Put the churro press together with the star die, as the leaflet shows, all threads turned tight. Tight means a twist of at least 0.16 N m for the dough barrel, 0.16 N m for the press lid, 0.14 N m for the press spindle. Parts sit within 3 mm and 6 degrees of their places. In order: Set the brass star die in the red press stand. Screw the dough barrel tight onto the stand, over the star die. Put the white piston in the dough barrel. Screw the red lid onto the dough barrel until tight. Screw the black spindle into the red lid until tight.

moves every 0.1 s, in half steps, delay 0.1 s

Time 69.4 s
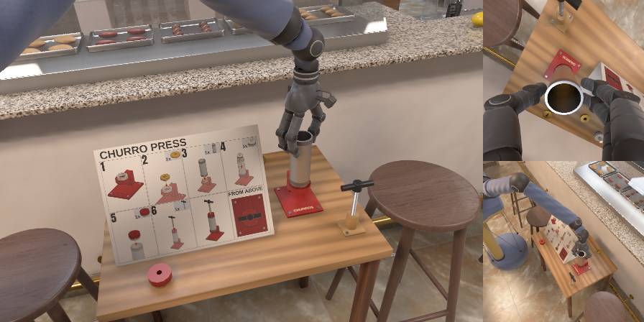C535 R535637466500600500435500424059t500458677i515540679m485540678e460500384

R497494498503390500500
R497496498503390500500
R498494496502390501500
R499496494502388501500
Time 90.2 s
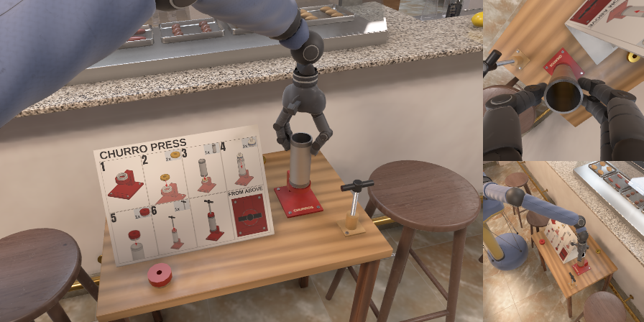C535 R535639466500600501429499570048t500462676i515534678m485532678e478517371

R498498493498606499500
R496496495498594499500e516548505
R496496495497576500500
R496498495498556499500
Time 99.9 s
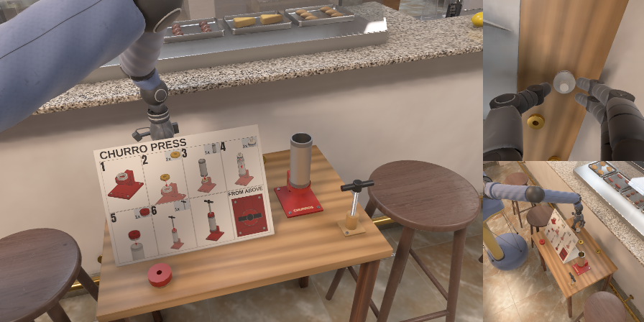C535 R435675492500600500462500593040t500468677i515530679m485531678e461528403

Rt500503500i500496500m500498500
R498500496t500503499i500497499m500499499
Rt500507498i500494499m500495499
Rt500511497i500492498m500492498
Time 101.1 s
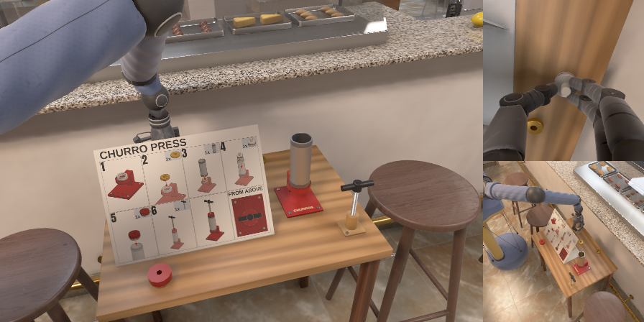C535 R435678492500600500462500593016t500479677i515519678m485517678e461529403

Rm500495500
Rm500495500
Rm500495500
Rt500502499i500499499m500499499
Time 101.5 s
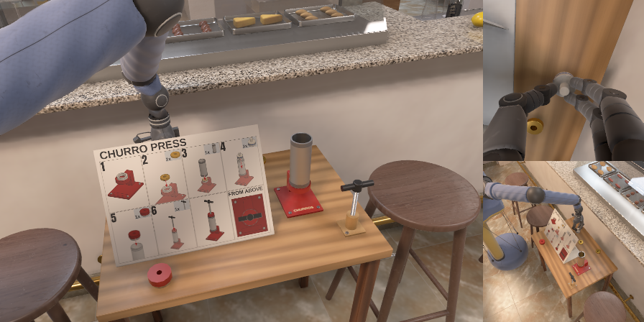C535 R435678492500600500462500593015t500478677i515520678m485511678e461529403

Rt500506498i500496499m500498499
hold
R498496499
Rt500504499i500498500m500497499
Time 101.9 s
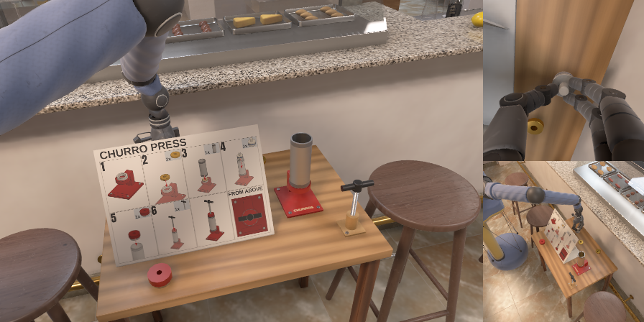C535 R435678492500600500462500593009t500482676i515517677m485510678e461529403

Rt500504499i500497500m500496499
Ri500498500
Rt500502500i500499500
Rt500503499
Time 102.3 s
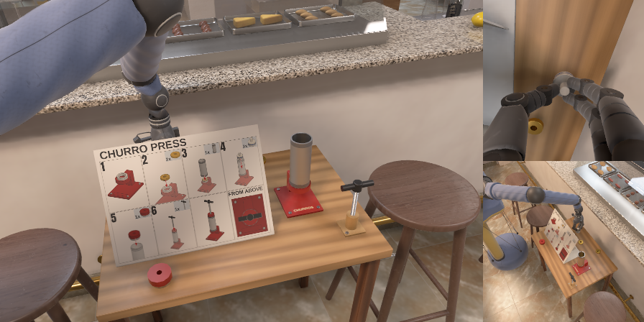C535 R435678492500600500462500593006t500483676i515515677m485509678e461529403

Rm500497499
hold
hold
R500474497500498500500t500505498i500498499m500496498
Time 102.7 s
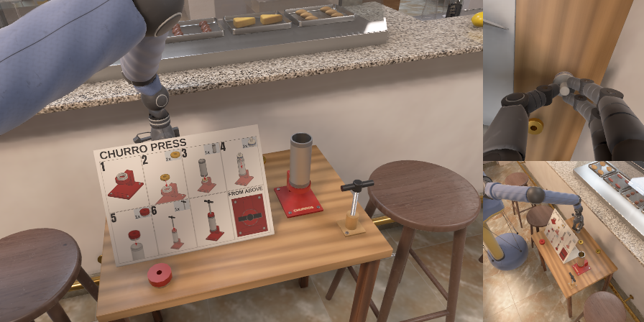C535 R435678492500600500462500593006t500483676i515515677m485509678e461529403

R507446498500494500500i500497499m500495498
R527416498500490500500t500506498
R551402496500488500500
R580408498500488500500t500506498i500497499m500494498
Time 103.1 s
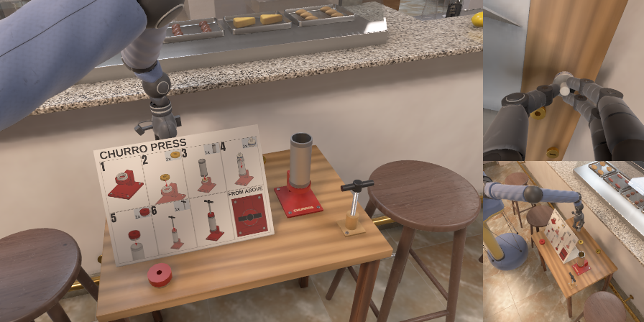C535 R439666492500600500457500590005t500484676i515514677m485509678e463525399

R602422498498486499500t500507498i500496499m500493498e510474470
R614430499498486499500t500507497m500492497e504474478
R617430499500486497500t500508497e501474483
R615430497500486497500i500496498e497476488
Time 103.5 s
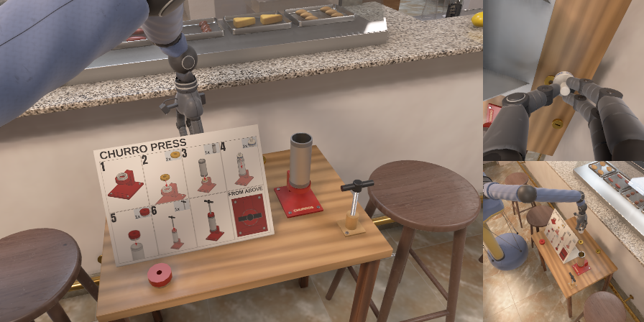C535 R461650492499600500448499586004t500484676i515514677m485509678e467518390

R615430495500486497500e492478494
R616430490500486500500e488478499
R615430485500486500500e487478500
R613430478500486497500e489482502
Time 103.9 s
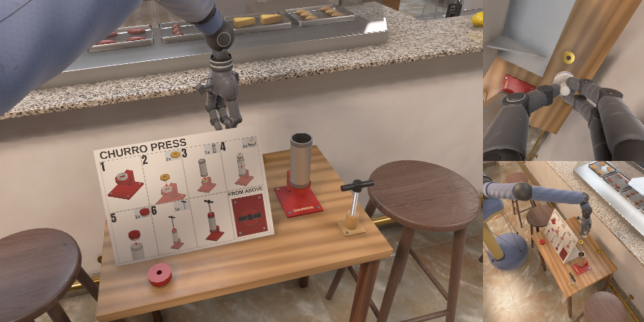C535 R486635491499600500440499580004t500484676i515514677m485508678e467512385

R609430470500486497500e489482502
R604430459500486497500e491482498
R600428451500486497500
R596430440500486497500
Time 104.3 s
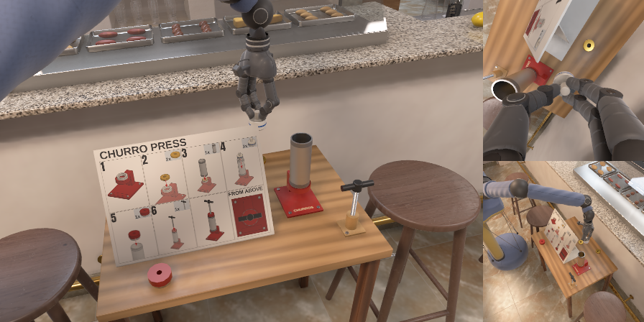C535 R510621484499600500431499573004t500484676i515514677m485508678e466506381

R592432432500486497500
R583444430498486499500
R573462437498488499500
R552502454498490499500
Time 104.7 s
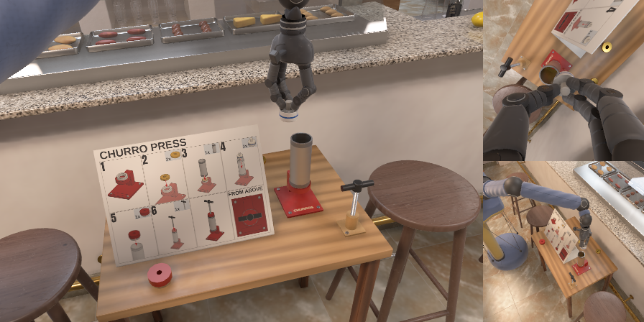C535 R529608470500600500424499565004t500484676i515514677m485508678e467500375

R533538470498492499500
R513552483498494499500
R500544493
R495522496
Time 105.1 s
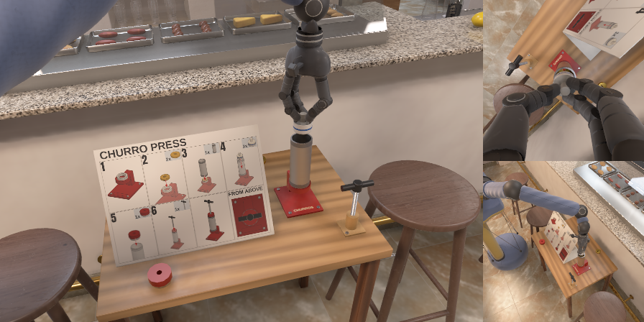C535 R536618465500600500421500561004t500484676i515514677m485508678e471504372

hold
hold
hold
hold
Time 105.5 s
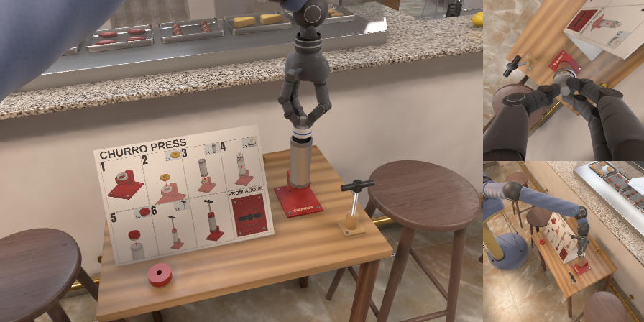C535 R536618465500600500421500561004t500484676i515514677m485508678e471505372

Ri500496499m500491496
hold
hold
hold
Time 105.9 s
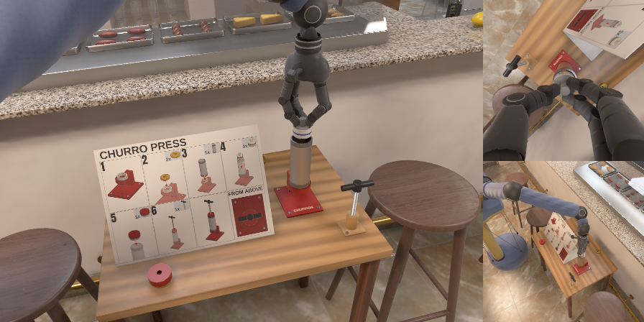C535 R536618465500600500421500561004t500484676i515514677m485508678e471505372

R497498498
R497500500
R499502502
R500502500
R500502497
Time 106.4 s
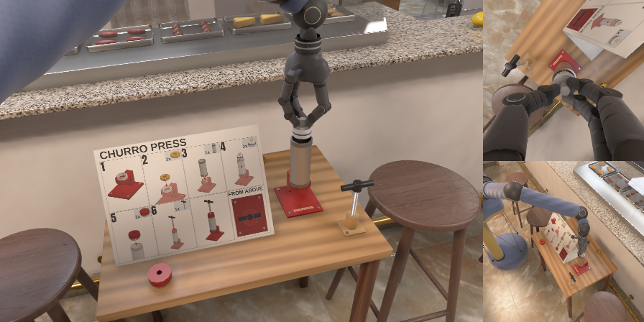C535 R536619466500600500421500561004t500484676i515514677m485508678e471506373

R498504496
R496506495
R498508496
R497506498
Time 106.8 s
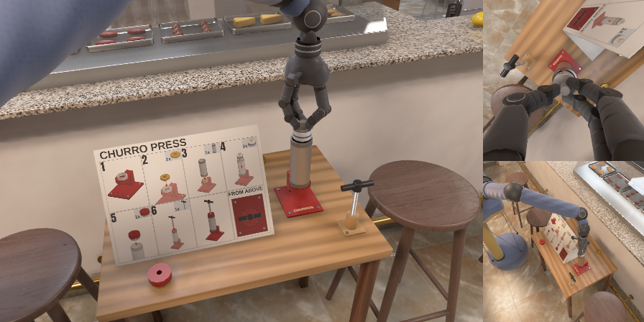C535 R536621465500600500421500561004t500484676i515514677m485508678e472506373

R497506498
R500496497
R500494497
hold
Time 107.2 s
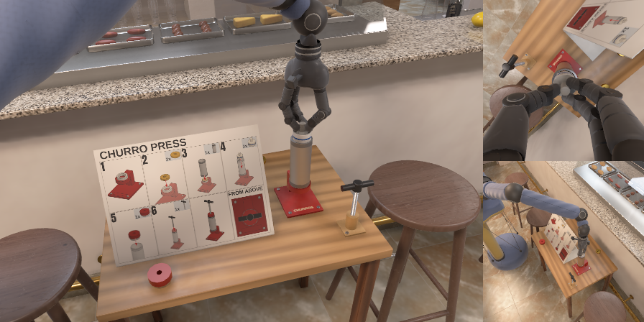C535 R536622466500600500421500561003t500485676i515514677m485507677e472507373

hold
hold
hold
hold
R497502498
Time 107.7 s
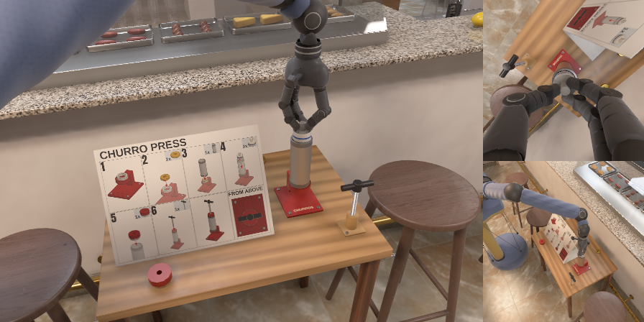C535 R536622465500600500421500561003t500485676i515514677m485507677e472507373

R497506498
R497508498
R498506496
R498506496
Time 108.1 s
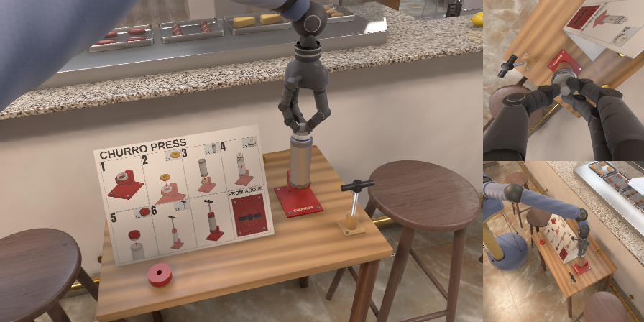C535 R536624466500600500421500561003t500485676i515514677m485507677e472508373

R498506496
R497508498
R498508499
R498508499
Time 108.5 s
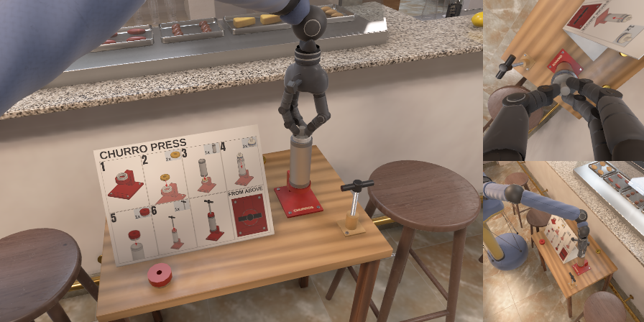C535 R536626465500600500421500561003t500485676i515514677m485507677e473509373

R497506498
Rm500493497
hold
hold
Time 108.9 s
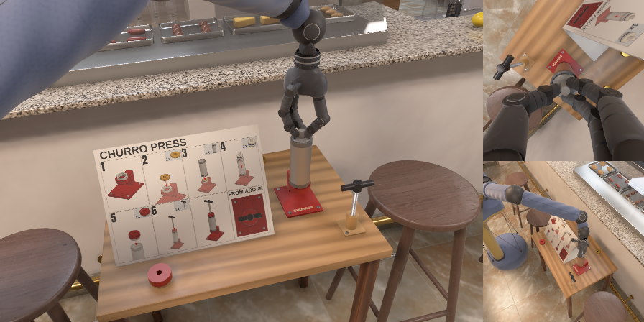C535 R536628466500600499421500561003t500485676i515514677m485507677e474510373

R500494497t500505498i500498499m500496498
R500492497t500501500i500499500m500499500
R497486498t500499500i500501500m500501500
R496478495t500497500i500502500m500502500
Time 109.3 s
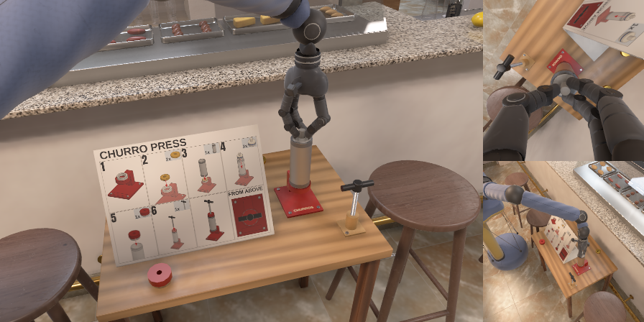C535 R536627466500600500421500561004t500484676i515514677m485508678e474510373

R492468484502496501500t500496500i500504500m500503500
R483466469502492501500t500494500i500506500m500508500
R471486445501488498500t500487500i500515500m500522500e499464462
R459514421500486500500t500479501i500521501m500522499e494450452
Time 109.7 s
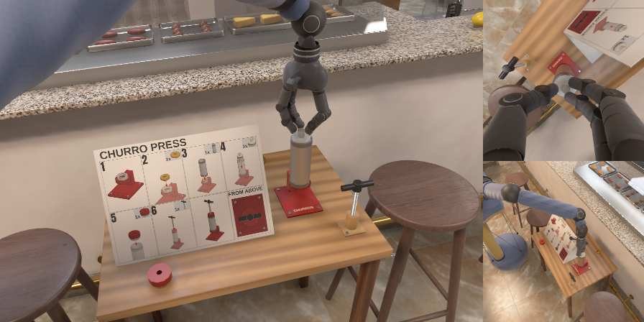C535 R534622462500600501418500558016t500478676i515519677m485515678e474506368

R452534405500486500500t500477501i500523501m500533499e492450448
R447536402500484500500t500486500i500515500m500520500e500464440
R437542401499484502500t500493500i500508500m500510501e510478434
R425544407499482502500m500500501
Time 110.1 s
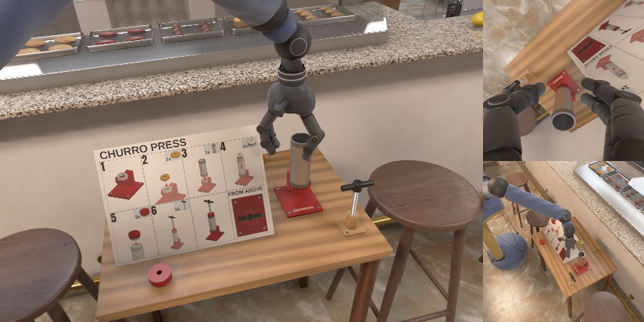C535 R522631440501600500412500547066t500455677i515543678m485546678e472492349

R411546415499482502500
R401544422499482502500m500499500
R393544429499482502500
R389544438499480502500e503496477
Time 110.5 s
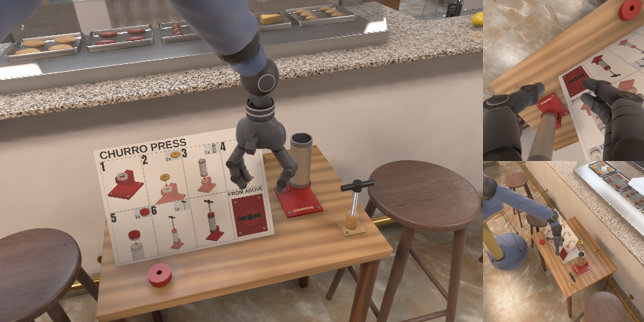C535 R504640425501600500407501536067t500454677i515544678m485544678e473488339

R388544442499480502500e501498488
R387542447499482502500e503502492
R385542450502482501500e507510498
R384544451500482503500e510514507
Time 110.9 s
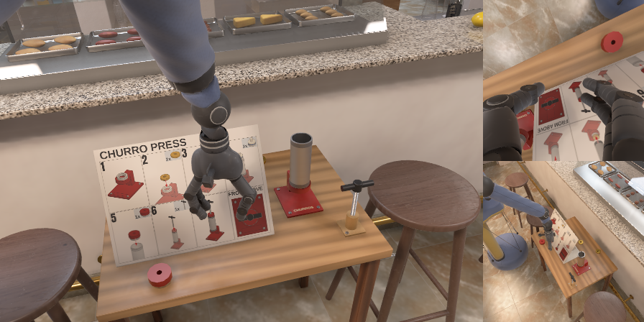C535 R480651413501600500403501523067t500454677i515544678m485544678e472486334

R384544451500482503500
R384544451499482502500
R391544452499482502500
R403546459499482502500
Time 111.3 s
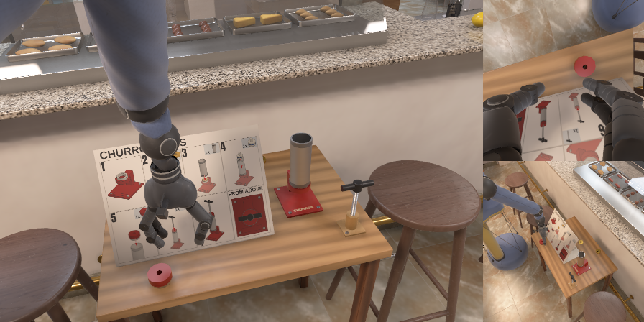C535 R455661403501600500400501509067t500454677i515544678m485544678e474488336

R427548470502486501500
R461550482502490501500
R486538492
R495518496499498502500
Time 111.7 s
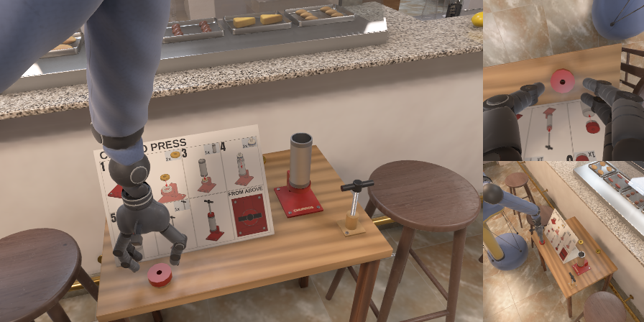C535 R443672398501600500400501500067t500454677i515544678m485544678e478497343

hold
hold
hold
hold
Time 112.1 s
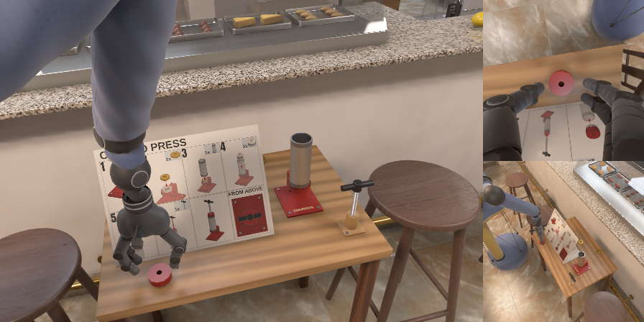C535 R442673398500600500400500499067t500454677i515544678m485544678e479499344

hold
R501496498
R501496498
hold
hold
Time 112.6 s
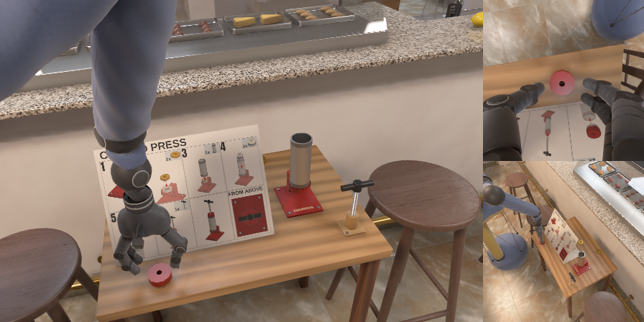C535 R443673398500600500400500499067t500454677i515544678m485544678e479499344

R503510500t500502500i500498500m500498500
R506524499t500506499i500496499m500496499
R506532499t500502500i500499500m500498500
R501532498
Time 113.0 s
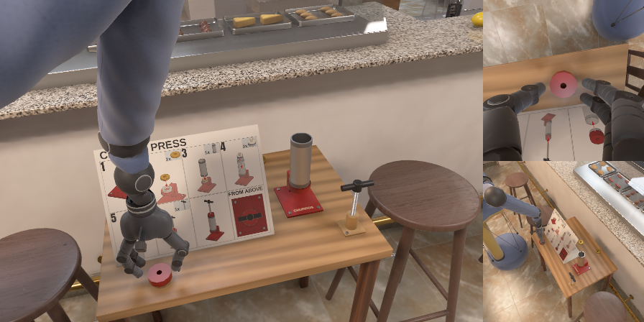C535 R444677398500600500400500499061t500458676i515542678m485542678e480502345

R500528497t500498500m500501500
R500520497
hold
hold
